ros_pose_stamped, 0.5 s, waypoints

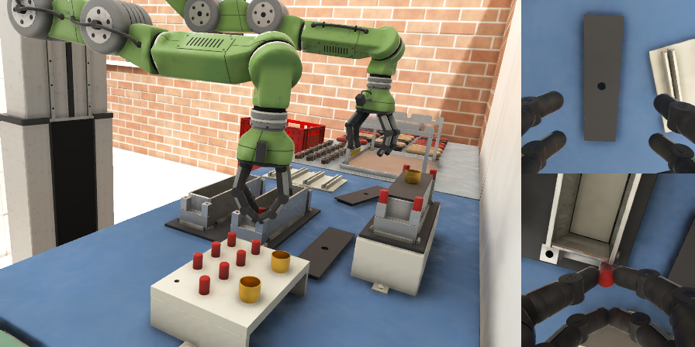R 616 -128 77, 0 0 -100, 95 32 0, 7, tips 18 -13 145, 18 11 145, -18 6 143, -18 -6 143. L 676 331 140, 0 0 -100, -96 28 0, 71, tips 19 44 146, 18 -44 147, -18 -43 147, -18 44 146. Base. Camera 912 -691 325, -46 85 -27, 87 49 8
right_pose: {position: {x: 0.6160, y: -0.1283, z: 0.0767}, orientation: {x: -0.583, y: -0.813, z: -0.001, w: 0.002}}
right_gripper: {position: 0.0073}
right_thumb: {thumb_x: 0.0185, thumb_y: -0.0126, thumb_z: 0.1455}
right_index: {index_x: 0.0184, index_y: 0.0107, index_z: 0.1452}
right_middle: {middle_x: -0.0184, middle_y: 0.0055, middle_z: 0.1434}
right_ring: {ring_x: -0.0184, ring_y: -0.0056, ring_z: 0.1434}
left_pose: {position: {x: 0.6764, y: 0.3314, z: 0.1398}, orientation: {x: 0.598, y: -0.801, z: -0.001, w: 0.001}}
left_gripper: {position: 0.0713}
left_thumb: {thumb_x: 0.0185, thumb_y: 0.0437, thumb_z: 0.1465}
left_index: {index_x: 0.0184, index_y: -0.0436, index_z: 0.1466}
left_middle: {middle_x: -0.0184, middle_y: -0.0435, middle_z: 0.1467}
left_ring: {ring_x: -0.0184, ring_y: 0.0436, ring_z: 0.1464}
base: {forward: 0.0000, left: 0.0000, turn_left: 0.000}

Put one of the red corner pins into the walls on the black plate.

right_pose: {position: {x: 0.6162, y: -0.1287, z: 0.0741}, orientation: {x: -0.579, y: -0.815, z: -0.002, w: 0.000}}
right_gripper: {position: 0.0000}
right_thumb: {thumb_x: 0.0185, thumb_y: -0.0021, thumb_z: 0.1409}
right_index: {index_x: 0.0184, index_y: -0.0042, index_z: 0.1390}
right_middle: {middle_x: -0.0184, middle_y: -0.0048, middle_z: 0.1387}
right_ring: {ring_x: -0.0184, ring_y: 0.0047, ring_z: 0.1387}
left_pose: {position: {x: 0.6724, y: 0.3324, z: 0.1399}, orientation: {x: 0.596, y: -0.803, z: -0.003, w: -0.002}}
left_gripper: {position: 0.0718}
left_thumb: {thumb_x: 0.0185, thumb_y: 0.0443, thumb_z: 0.1464}
left_ring: {ring_x: -0.0184, ring_y: 0.0437, ring_z: 0.1464}
base: {forward: -0.0004, left: 0.0001, turn_left: 0.000}
